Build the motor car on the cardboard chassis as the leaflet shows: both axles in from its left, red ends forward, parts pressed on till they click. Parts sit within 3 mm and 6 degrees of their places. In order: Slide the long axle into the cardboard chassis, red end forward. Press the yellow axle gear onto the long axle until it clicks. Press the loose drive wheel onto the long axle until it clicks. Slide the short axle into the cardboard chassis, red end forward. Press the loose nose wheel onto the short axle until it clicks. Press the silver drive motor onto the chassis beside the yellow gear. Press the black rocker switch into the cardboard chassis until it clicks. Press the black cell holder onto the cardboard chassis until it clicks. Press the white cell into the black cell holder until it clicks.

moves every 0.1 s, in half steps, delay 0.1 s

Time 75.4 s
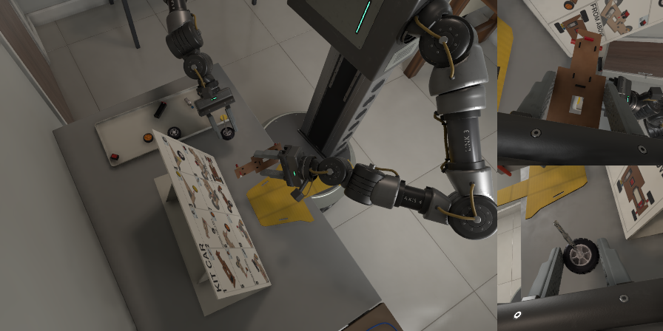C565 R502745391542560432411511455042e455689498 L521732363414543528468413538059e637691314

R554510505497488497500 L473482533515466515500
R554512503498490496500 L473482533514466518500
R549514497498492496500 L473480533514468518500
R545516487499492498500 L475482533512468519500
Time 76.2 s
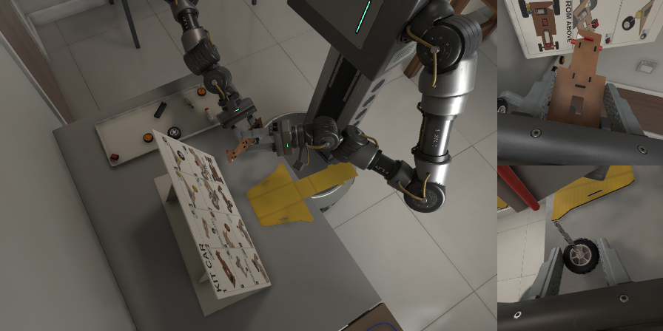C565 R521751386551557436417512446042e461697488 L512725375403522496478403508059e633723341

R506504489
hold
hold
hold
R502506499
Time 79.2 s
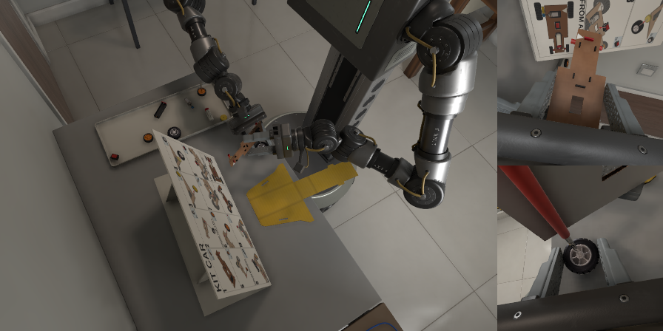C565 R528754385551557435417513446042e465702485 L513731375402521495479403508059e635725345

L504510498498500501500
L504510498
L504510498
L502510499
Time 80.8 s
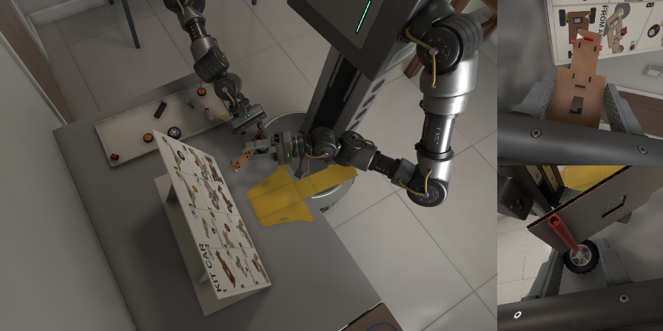C565 R528754385551557435417513446042e465702485 L515740374402521495479403509059e638725346

L502510499
L502508499
hold
hold
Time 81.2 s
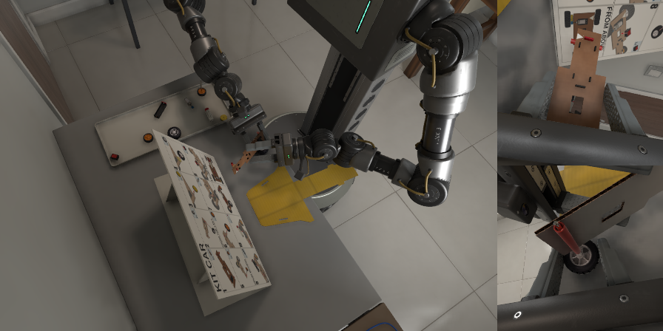C565 R528754385551557435417513446042e465702485 L515742374402521495479403509059e638725347

L500500500
hold
hold
R500500500502500499510
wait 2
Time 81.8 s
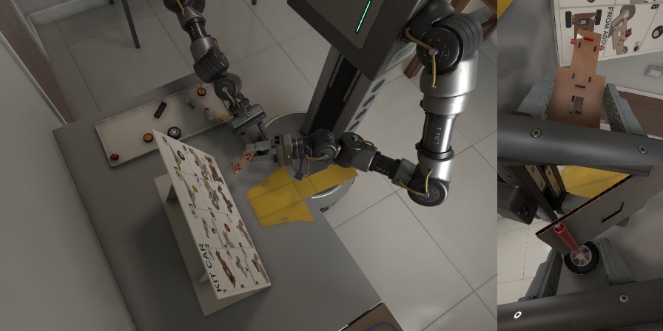C565 R528754385551557436417514446052e465702484 L515742374402521495479403509059e639725347

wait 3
R497498503
R493496509
R486492519
R479488526
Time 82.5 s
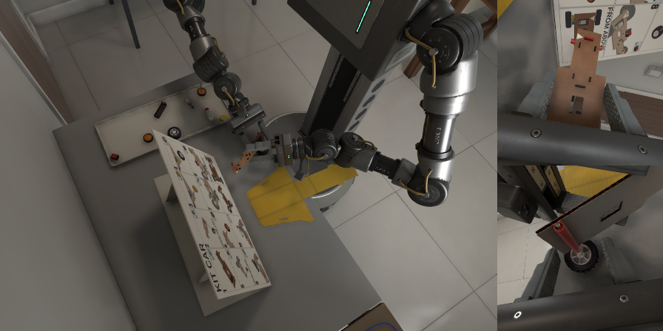C565 R527754385551557436417514446052e464702485 L515742374402521495479403509059e639725347

R472480536
R464474544499502503497 L500500500499500498500
R452474551500502504500 L498502501500500496500
R439478556501504508500 L496504502499500492500
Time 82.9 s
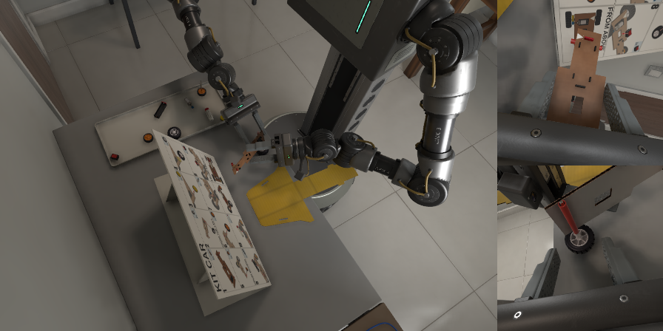C565 R522750393550557435417513446052e461698493 L515743374402521495478403509059e638725347

R428484561503506512497e472450566 L493508503496500486500
R423490563504508516500e475450569 L493512503493500483500
R422492562505508517500 L493512503492500482500
R428494557505506517500 L496514502492500482500
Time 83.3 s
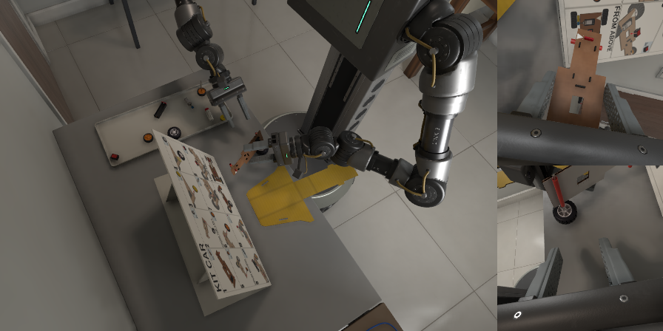C565 R508747405543562434414507450046e456689507 L514744374405529494470405512059e636725346

R446496542503504512500 L498512501496500484500
R465498526501504508500 L502514499498500490500
R483498512502502504497 L502510499
L502508499499500498500
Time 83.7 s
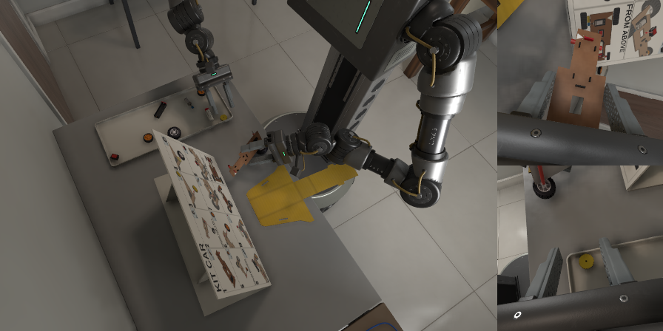C565 R497746415534567435411500454046e455683518 L514747375408539493461409515059e633726346

R500500500500500500497
R500502500
hold
hold
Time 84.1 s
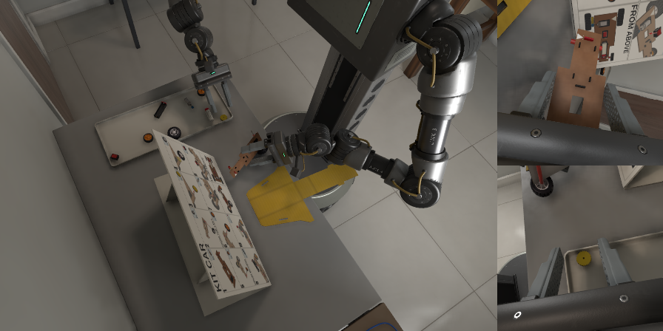C565 R496746415533568435411499454043e455682518 L514748374408539493460410516059e633726346

hold
hold
R503502497500500500495
R504506494500500500486
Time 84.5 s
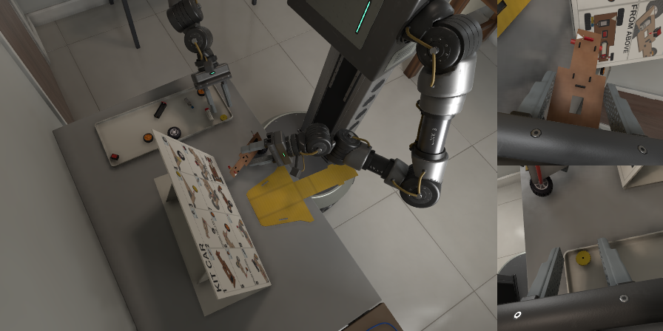C565 R496746415533568435411500454043e455682518 L514748374408539493460410516059e633726346

R506512493
R506518493502498499491
R504520494
R503520497
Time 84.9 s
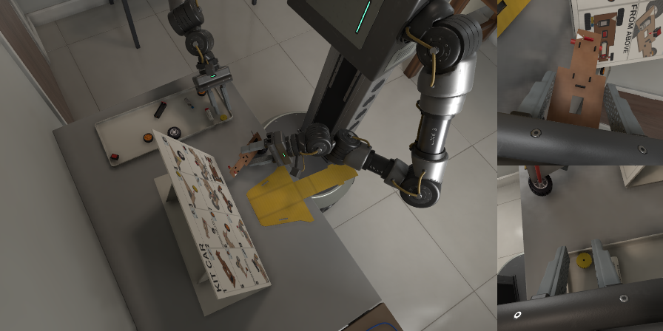C565 R497748414534568435411500454029e455684516 L514748374408539493460410516059e633726346

R502520499
R501520502
R500518500
R500516500
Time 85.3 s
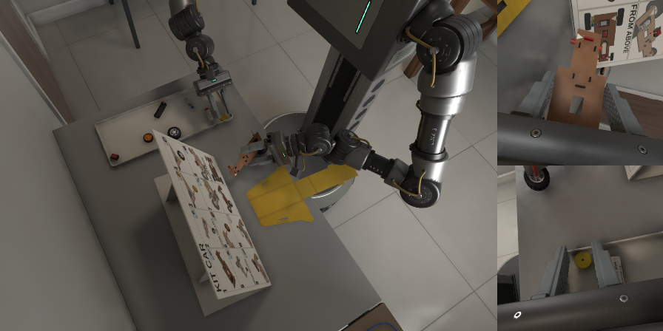C565 R497752413534568435412500453029e456687515 L514748375408539493460410516059e633726346

R500514500
R500512500
R500510500
R500506500
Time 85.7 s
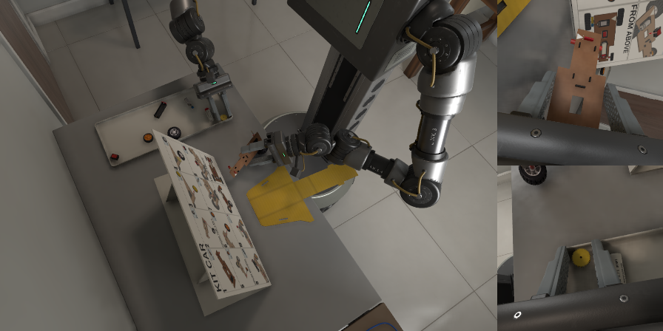C565 R497755413534568436412500453029e457688515 L514748374408539493460410516059e633726346

hold
R500500500
R500500500501500502486
hold
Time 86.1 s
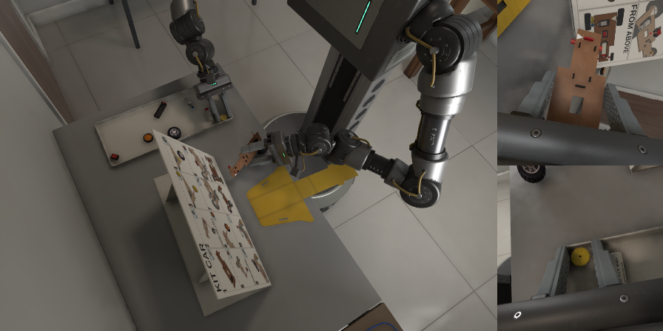C565 R497756413534568436412500453029e457689515 L514748374408539493460410516059e633726346

R500500500500500500500
hold
hold
R500498500500500500494
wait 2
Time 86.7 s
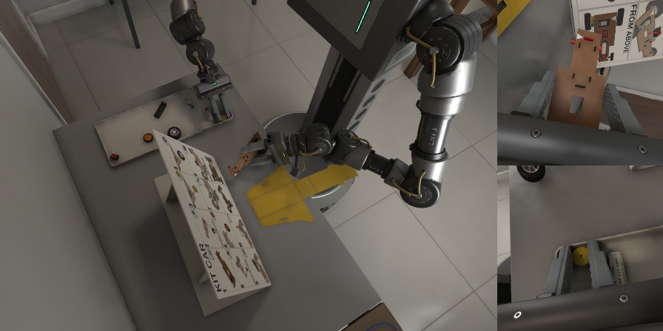C565 R497756413534569436412500453020e457689515 L514748374408539493460410516059e633726346

hold
R500492500
R502482499
R507468495498502496500
R513458490498504490500
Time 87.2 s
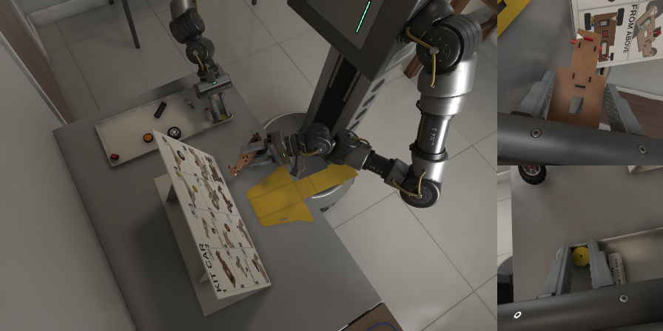C565 R497754413534568436412500453020e456688515 L514748375408539493460410516059e633726346

R524452479497508482500
R532448469496510476500
R539448464494512470500
R540448461493512468500
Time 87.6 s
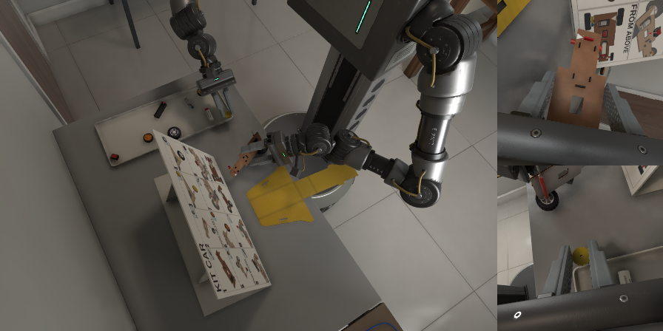C565 R501745409538563432410509458020e456687514 L514748375408539493460410516059e633726346

R542448460491514469500e505514487
R542450460489514470500
R535464465490512476500
R530480474490508482500
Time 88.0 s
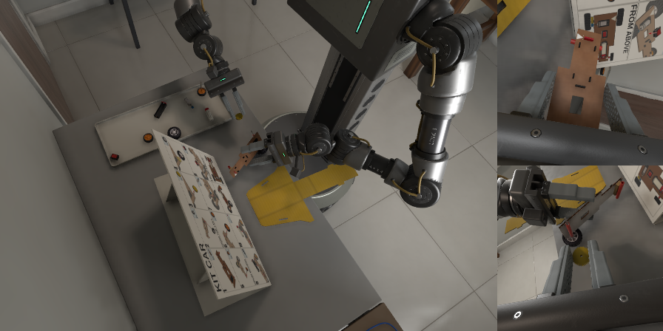C565 R510734401544550425410527465020e457690511 L514748374408539493460410516059e633726346

R522496484493504490500
R513506490496502495500
R505506496499502498500
hold
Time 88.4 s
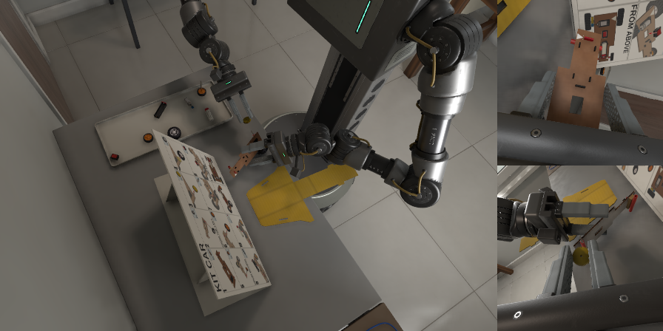C565 R514732397545542421411533467020e459695509 L514748374408539493460410516059e633726346

hold
hold
R503498492
R506494482500498500500
R507492471
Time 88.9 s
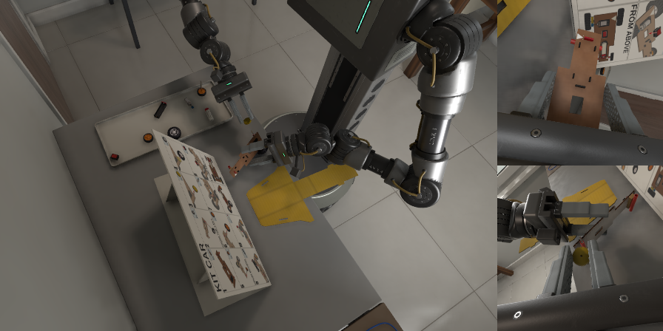C565 R515733396544542421411533468020e460695509 L514748375408539493460410516059e633726346

R507490466
R508494473
R506500482
R505506491
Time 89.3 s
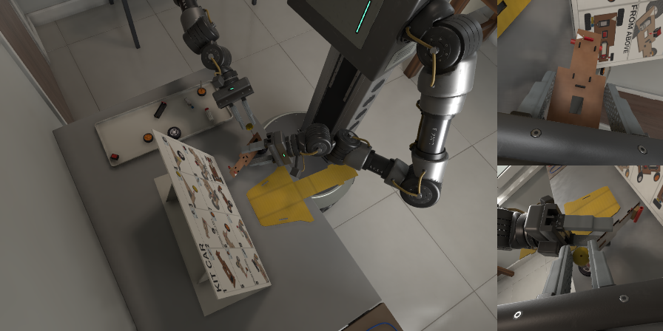C565 R516731390545542421412533467020e459696502 L514748374408539493460410516059e633726346

R506508498
R504510500
R504508500
R504506498
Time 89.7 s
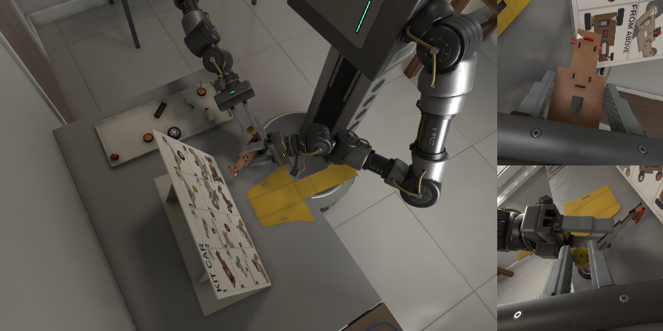C565 R517733389545542421412533467020e460697501 L514748375408539493460410516059e633726346

R504506498
hold
hold
hold
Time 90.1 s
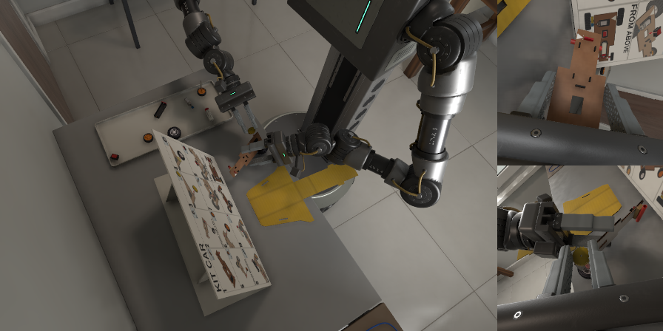C565 R518734389545542421412533467020e461698501 L514748375408539493460410516059e633726346

hold
R501502502
R502504499
R502508499
R504508498
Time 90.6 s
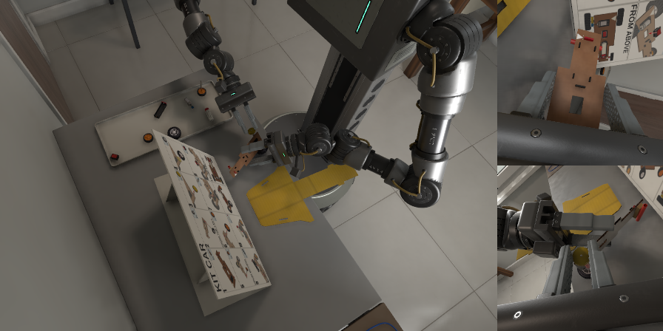C565 R518734389545542421412533467020e461698501 L514748374408539493460410516059e633726346

R506510499
R506510498
R506510498
R504510498
